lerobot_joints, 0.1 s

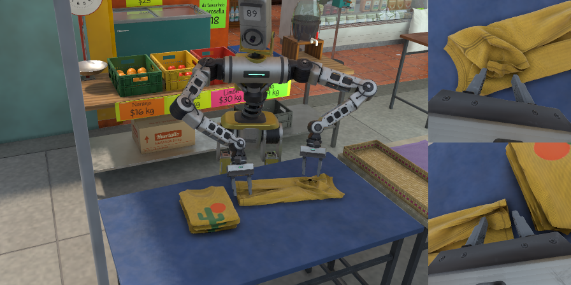R joints 76 24 -122 102 20 -59 -73, 470 -68 36, 62 11 -78, 14 -99 -3, 54. L joints 64 71 -112 131 -159 53 66, 335 251 51, 44 -8 -90, -34 -94 -8, 55. Torso joints 464. Base. Camera 1948 -224 1091, -88 2 -48, 1 100 2
{"right_j1.pos": 76.1, "right_j2.pos": 24.1, "right_j3.pos": -122.1, "right_j4.pos": 102.2, "right_j5.pos": 19.5, "right_j6.pos": -58.6, "right_j7.pos": -72.7, "right_grip.pos": 50, "left_j1.pos": 64.1, "left_j2.pos": 71.5, "left_j3.pos": -112.1, "left_j4.pos": 130.6, "left_j5.pos": -159.3, "left_j6.pos": 53.1, "left_j7.pos": 65.9, "left_grip.pos": 50, "t1.pos": 463.7, "forward.pos": 0.0, "left.pos": 0.0, "turn_left.pos": 0.0}

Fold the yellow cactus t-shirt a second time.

{"right_j1.pos": 79.0, "right_j2.pos": 24.4, "right_j3.pos": -120.9, "right_j4.pos": 105.5, "right_j5.pos": 22.8, "right_j6.pos": -60.8, "right_j7.pos": -74.0, "right_grip.pos": 53, "left_j1.pos": 66.7, "left_j2.pos": 74.0, "left_j3.pos": -110.7, "left_j4.pos": 134.1, "left_j5.pos": -155.2, "left_j6.pos": 55.1, "left_j7.pos": 63.0, "left_grip.pos": 53, "t1.pos": 463.7, "forward.pos": 0.2, "left.pos": 0.0, "turn_left.pos": 0.0}
